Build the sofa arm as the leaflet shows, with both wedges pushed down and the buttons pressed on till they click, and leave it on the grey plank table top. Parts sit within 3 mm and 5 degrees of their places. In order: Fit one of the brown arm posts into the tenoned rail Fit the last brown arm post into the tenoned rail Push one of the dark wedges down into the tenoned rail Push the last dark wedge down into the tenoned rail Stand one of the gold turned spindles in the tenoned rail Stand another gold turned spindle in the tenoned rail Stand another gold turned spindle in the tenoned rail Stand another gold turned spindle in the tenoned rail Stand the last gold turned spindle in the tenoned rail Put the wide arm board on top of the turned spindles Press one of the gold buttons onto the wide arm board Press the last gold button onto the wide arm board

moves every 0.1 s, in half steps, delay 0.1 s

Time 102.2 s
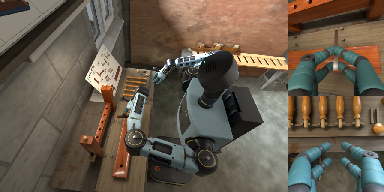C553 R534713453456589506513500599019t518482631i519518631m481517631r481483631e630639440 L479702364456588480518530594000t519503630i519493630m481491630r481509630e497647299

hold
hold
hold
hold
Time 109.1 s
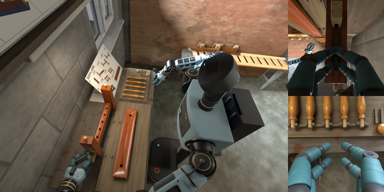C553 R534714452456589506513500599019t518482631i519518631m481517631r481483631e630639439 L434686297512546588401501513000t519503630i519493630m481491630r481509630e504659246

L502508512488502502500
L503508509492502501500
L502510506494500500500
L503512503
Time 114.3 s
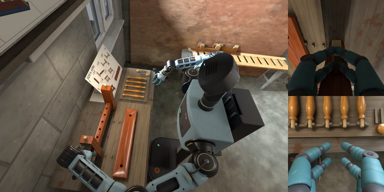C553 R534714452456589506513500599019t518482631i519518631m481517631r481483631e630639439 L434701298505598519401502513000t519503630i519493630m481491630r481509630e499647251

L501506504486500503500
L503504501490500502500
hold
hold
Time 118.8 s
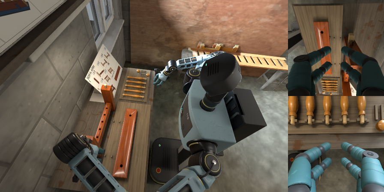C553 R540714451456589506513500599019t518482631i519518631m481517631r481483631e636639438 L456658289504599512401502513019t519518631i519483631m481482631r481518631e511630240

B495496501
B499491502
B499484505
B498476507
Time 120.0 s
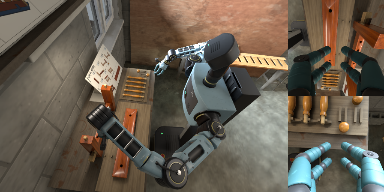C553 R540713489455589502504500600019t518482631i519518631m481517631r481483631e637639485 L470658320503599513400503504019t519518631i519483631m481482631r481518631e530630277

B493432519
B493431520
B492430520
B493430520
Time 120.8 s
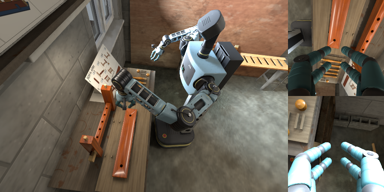C553 R533714539456590496493500600019t518482631i519518631m481517631r481483631e630639546 L483658364502599513400503492019t519518631i519483631m481482631r481518631e548630327

B494443516
B494447515
B495452514
B495458512
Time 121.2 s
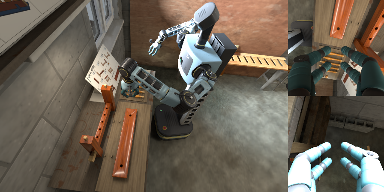C553 R529714559456590494488500599019t518482631i519518631m481517631r481483631e626639569 L487658381501599513401503488019t519518631i519483631m481482631r481518631e553630347

B496465510
B497471508
B498478506
B498486504
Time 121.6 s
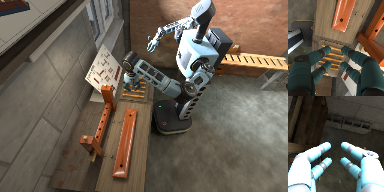C553 R527714570456589493486500599019t518482631i519518631m481517631r481483631e623639583 L489658391501599513401502485019t519518631i519483631m481482631r481518631e556630358

B499493502
hold
L504500496
hold
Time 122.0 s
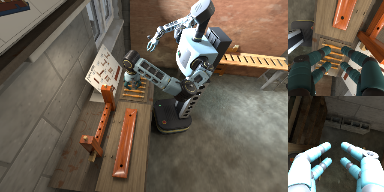C553 R526714571456589493485500599019t518482631i519518631m481517631r481483631e622639585 L489658392501599513401502485019t519518631i519483631m481482631r481518631e556630360

hold
hold
hold
hold
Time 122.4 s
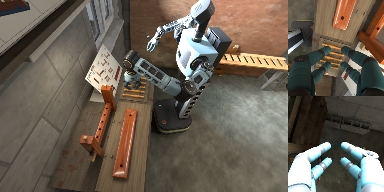C553 R526714571456589493485500599019t518482631i519518631m481517631r481483631e622639584 L489658392501599513401503485019t519518631i519483631m481482631r481518631e556630360

hold
R502504500 L502504500
R502514500e498516500 L502514500e500516500
R502530500e500532500 L502530500e500532500
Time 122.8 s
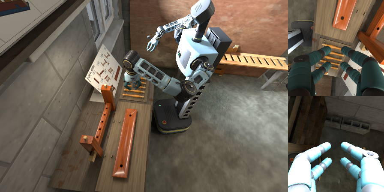C553 R526714571456590493485500599019t518482631i519518631m481517631r481483631e622639585 L489658392501599513401502485019t519518631i519483631m481482631r481518631e556630360

R502546500e498546502 L502546500e500546500
R502558500e496550502 L502558500e502554498
R502558500e496552502 L502558500e502554498
R502556500e496550502 L504556500e502552498
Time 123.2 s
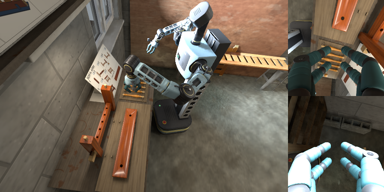C553 R526721571456589493485500599019t518482631i519518631m481517631r481483631e622645585 L489666392501599513401502485019t519518631i519483631m481482631r481518631e556636360

R502550500e498550502 L504550500e500550500
R502550500e498550502 L504550500e500552500
R502548500e498550500 L502548500e498550502
R502552500e498554500 L502554500e498554502
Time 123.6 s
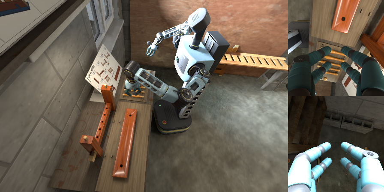C553 R526730571456589493485500599019t518482631i519518631m481517631r481483631e622653585 L489674392501599513401502485019t519518631i519483631m481482631r481518631e557644359

R502556500e500558500 L502556498e500558500
R502556500e500558500 L502556498e500556500
R502554498e500556500 L502554498e500556500
R502552498e500554500 L502552500e498554502
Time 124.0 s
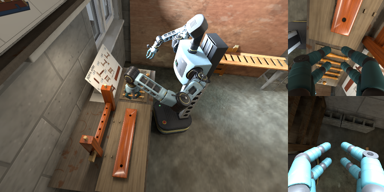C553 R526740571456589493485500599019t518482631i519518631m481517631r481483631e622664585 L489684392501599513401502485019t519518631i519483631m481482631r481518631e557655360

R502550500e500556500 L502552500e498556502
R502546500e504556498 L502546500e498552502
R502534500e504546498 L502534500e498542502
hold
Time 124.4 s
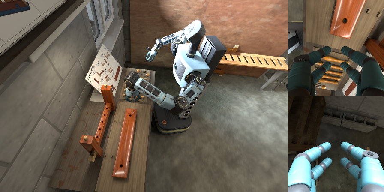C553 R526747571456590493485500599019t518482631i519518631m481517631r481483631e622671585 L489691392501599513401503485019t519518631i519483631m481482631r481518631e557662360

hold
hold
hold
L500498504500512502500
L499498510498526504500
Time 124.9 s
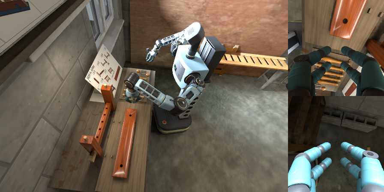C553 R526749571456589493485500599019t518482631i519518631m481517631r481483631e622674584 L489693392501599513401502485019t519518631i519483631m481482631r481518631e556665360

L498502522496546506500
L495510535496562506500
L490520549495578508500
L487530561495588510500
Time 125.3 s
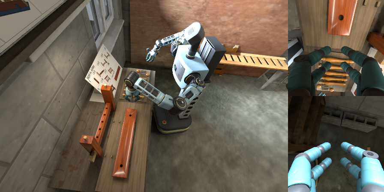C553 R526749571456589493485500599019t518482631i519518631m481517631r481483631e622674584 L489693396501599511401500511019t519518631i519483631m481482631r481518631e554665362

L483538571495596510500
L484542575495600508500
L484544575495602508500
L483546573495602508500
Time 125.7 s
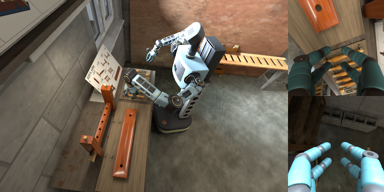C553 R526749571456590493485500599019t518482631i519518631m481517631r481483631e622674584 L485700407501600507420496560019t519518631i519483631m481482631r481518631e548667368

L485550573494602506500
L485550571494598506500
L487550565494590504500
L488548555494580504500
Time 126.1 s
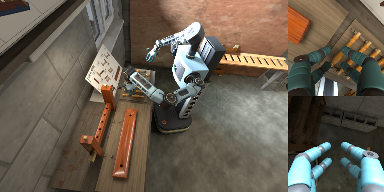C553 R526749571456590493485500599019t518482631i519518631m481517631r481483631e622674584 L483708418501600503464497593019t519518631i519483631m481482631r481518631e543670375

L491544541496568502500
L494540531498558502500
L498536520498544502500
L499532512498532502500
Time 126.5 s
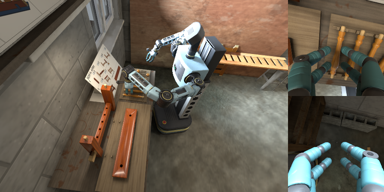C553 R526749571456590493485500599019t518482631i519518631m481517631r481483631e622674584 L481715425501600501502499600019t519518631i519483631m481482631r481518631e540673379

L500522506
L502512502500510500500
hold
hold
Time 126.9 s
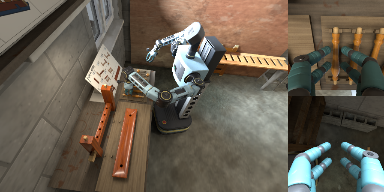C553 R526749571456589493485500599019t518482631i519518631m481517631r481483631e622674584 L480718427500600500513500599019t519518631i519483631m481482631r481518631e540674379

hold
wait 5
L502510498
L502520496500498502500
L504532496
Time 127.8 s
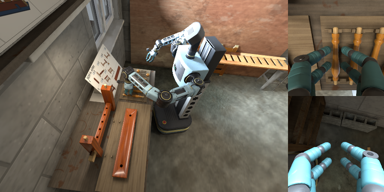C553 R526749571456589493485500599019t518482631i519518631m481517631r481483631e622674584 L481719427500600500513500599019t519518631i519483631m481482631r481518631e540674379

L504534498
L504532498
L502526500
L502516498
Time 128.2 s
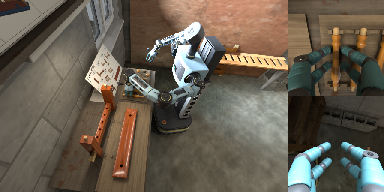C553 R526749571456589493485500599019t518482631i519518631m481517631r481483631e622674584 L481724426499600500512500599019t519518631i519483631m481482631r481518631e540676378

hold
L502502498
hold
hold
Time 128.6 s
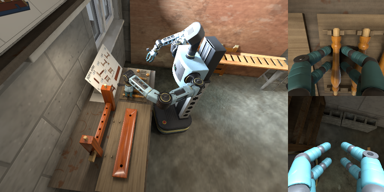C553 R526749571456589493485500599019t518482631i519518631m481517631r481483631e622674584 L481726426499600500512500599019t519518631i519483631m481482631r481518631e540677378

Lt500495500i500505500m500505500r500495500
hold
Li500505500m500505500r500495500
Lt500498500i500502500m500501500r500499500
Lt500495498i500509496m500510496r500490496
Lt500489495i500518491m500519491r500481491
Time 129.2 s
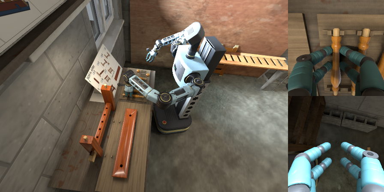C553 R526749571456589493485500599019t518482631i519518631m481517631r481483631e622674584 L481726426499600500512500599011t519514631i519486631m481485632r481515632e540677378

Lt500485493i500523488m500525487r500476487
hold
L502490500t500487494m500523488r500477488
L502474500
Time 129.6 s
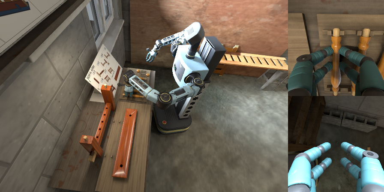C553 R526749571456589493485500599019t518482631i519518631m481517631r481483631e622674584 L481726426499600500512500599007t519512630i519488630m481487631r481513630e540677378

L502448498
L502422498502502502500
L502396496504504504500
L499378492507504508500
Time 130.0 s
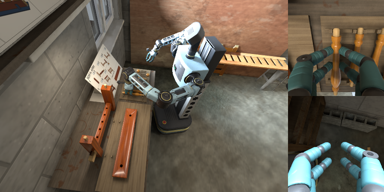C553 R526749571456589493485500599019t518482631i519518631m481517631r481483631e622674584 L480715426498600501513499599007t519512630i519488630m481487631r481513631e540673378

L495364488509506513500
L493360482511506519500
L488360475516508523500
L483362465518510529500
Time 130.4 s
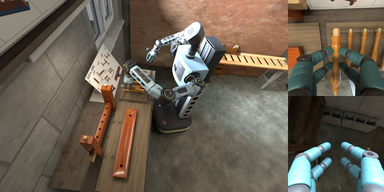C553 R526749571456589493485500599019t518482631i519518631m481517631r481483631e622674584 L479694424490599507516495599007t519512630i519488630m481487631r481513631e542664377

L475366456523514536500
L468372444525516542500
L461384435526516548500
L456398427526516550500
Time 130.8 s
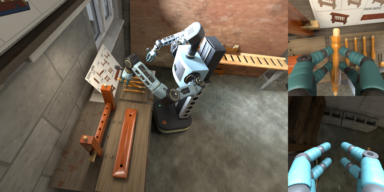C553 R526749571456589493485500599019t518482631i519518631m481517631r481483631e622674584 L474675418473594519525488596007t519512630i519488630m481487631r481513631e546660373

L454414425526516554500
L452428425526514556500
L454442425526514556500
L454452427526512558500
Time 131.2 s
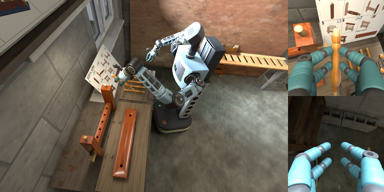C553 R526749571456589493485500599019t518482631i519518631m481517631r481483631e622674584 L466661407450579535538483591007t519512630i519489630m481487631r481513630e551661366

L454458427524512558500
L452462425523510560500
L450470425523510560500
L450482426523508560500
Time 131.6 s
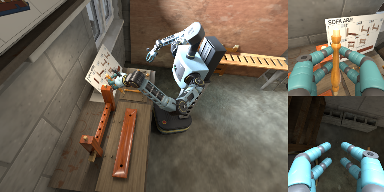C553 R526749571456589493485500599019t518482631i519518631m481517631r481483631e622674584 L457653394430551550551486585007t519512630i519489630m481487631r481513630e557669358

L453504429522506558500
L455528433520504559500
L462554443518502555500
L468576452516500549500
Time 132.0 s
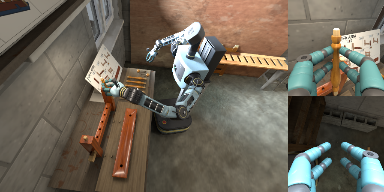C553 R526749571456589493485500599019t518482631i519518631m481517631r481483631e622674584 L449654384421521557557494582007t519512630i519489630m481487631r481513630e560680356

L477588466513500539500e516584501
L486588479510498527500
L493576488507498518500
L498558494505500510500
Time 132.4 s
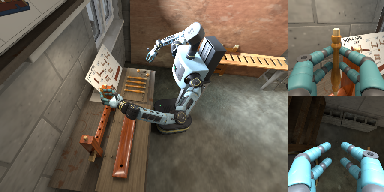C553 R526749571456590493485500599019t518482631i519518631m481517631r481483631e622674584 L446667379418503557557499582007t519512630i519489630m481487631r481513630e562692356

L500540498502500506500
hold
L502510500
hold
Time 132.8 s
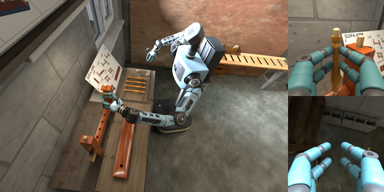C553 R526749571456590493485500599019t518482631i519518631m481517631r481483631e622674584 L446672379418500557557500582007t519512630i519489630m481487631r481513630e563696357

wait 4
L502498502
hold
hold
L502498502
hold
hold
L502502500
L502506498
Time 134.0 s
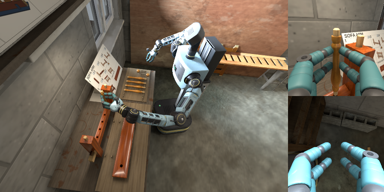C553 R526749571456589493485500599019t518482631i519518631m481517631r481483631e622674584 L446672379418500557557500582007t519512630i519489630m481487631r481513630e563696357

L502510498502500502500
L502512498
L502514500
L502512500
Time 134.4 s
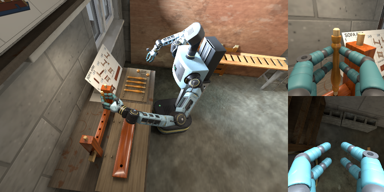C553 R526749571456589493485500599019t518482631i519518631m481517631r481483631e622674584 L446674379418499557557500582007t519512630i519489630m481487631r481513630e563697357

L502512500
L502512500
L502514500
L502514500
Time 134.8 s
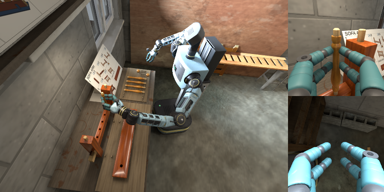C553 R526749571456589493485500599019t518482631i519518631m481517631r481483631e622674584 L446676379418499557557500582007t519512630i519489630m481487631r481513630e563698357

L502514502
L502514502
L502514502
L502514500
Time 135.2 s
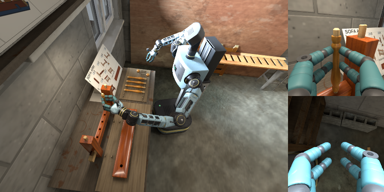C553 R526749571456589493485500599019t518482631i519518631m481517631r481483631e622674584 L446679379418499557557500582007t519512630i519489630m481487631r481513630e564700358

L502510500
hold
hold
hold
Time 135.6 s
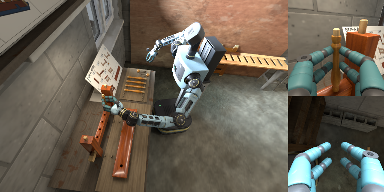C553 R526749571456589493485500599019t518482631i519518631m481517631r481483631e622674584 L446681379418499557557500582008t519512630i519488630m481487631r481513631e564700358

L502500500t500494498i500511496m500513495r500488495
Lt500499500i500499500m500501500r500501500
Lt500502500i500498500m500498500r500502500
Lt500504500i500496500m500496500r500504500
hold
Lt500503500m500497500
Lt500502500i500497500r500502500
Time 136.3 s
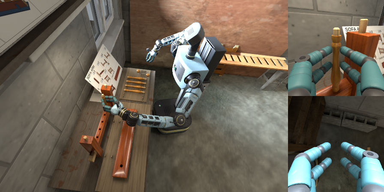C553 R526749571456589493485500599019t518482631i519518631m481517631r481483631e622674584 L446681379418499557557500582015t519516630i519484631m481483631r481517631e564700358

Lt500502500i500497500m500498500
L508490497t500502500
L515478491t500502501i500498500r500501500
L525458486500500498500
L533436485497500492500
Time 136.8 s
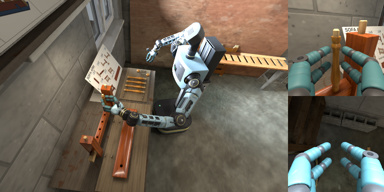C553 R526749571456590493485500599019t518482631i519518631m481517631r481483631e622674584 L447679378418499557557499582022t519519631i519481631m481481631r481519631e565699357

L540422499493500482500
L544420519487500467500
L545432541484498453500
L547450559482496445500
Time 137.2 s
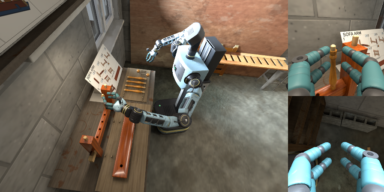C553 R526749571456589493485500599019t518482631i519518631m481517631r481483631e622674584 L452669378419507558558497582023t519520631i519481631m481481631r481519631e568692353

L547470571482494443500
L548484581480494443500
L547494589480492443500
L547500595478490444500
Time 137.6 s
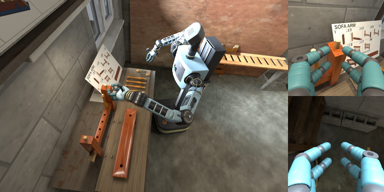C553 R526749571456589493485500599019t518482631i519518631m481517631r481483631e622674584 L459664389424537554554488584023t519520631i519481631m481481631r481519631e567680351

L545504595478490444500
L543508591478488444500
L541512591476488444500
L541516593476486444500
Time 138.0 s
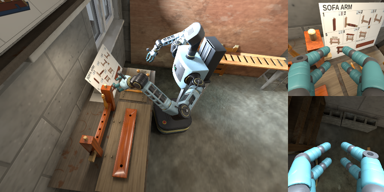C553 R526749571456590493485500599019t518482631i519518631m481517631r481483631e622674584 L467666405440568543543483589023t519520631i519481631m481481631r481519631e558669358

L541524595474486446500
L543536597472486446500
L543552595472486448500
L541572593472484450500
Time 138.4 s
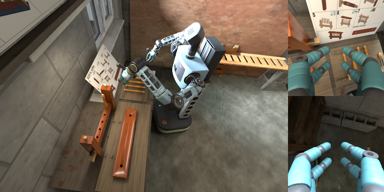C553 R526749571456590493485500599019t518482631i519518631m481517631r481483631e622674584 L473671421461588527531484594023t519520631i519481631m481481631r481519631e548662370

L536592584472484454500
L531608572475486458500
L526618556477488464500
L521624543482490469500
